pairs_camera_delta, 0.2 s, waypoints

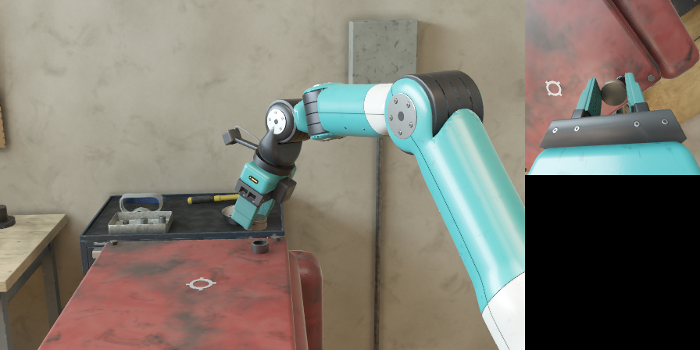R -20 66 1160, -35 81 46, 52 -24 82, 39. Camera 441, -3 -96 -26

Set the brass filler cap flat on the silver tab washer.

position x=-40 y=+12 z=-80 rotation rx=-0.4 ry=-4.4 rz=-1.2 grip=-10
